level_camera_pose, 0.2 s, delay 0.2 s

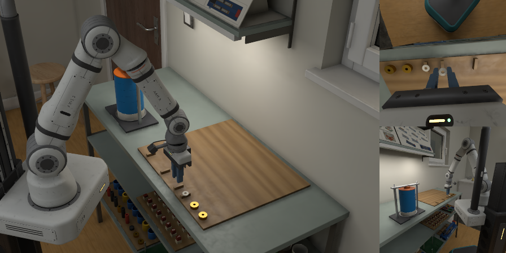R -37 1038 1284, 1 100 1, -51 0 86, 21. Base. Camera 1099, 0 54 84, 100 0 0
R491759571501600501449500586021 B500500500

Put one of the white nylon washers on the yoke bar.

R490758572500600501449500586000
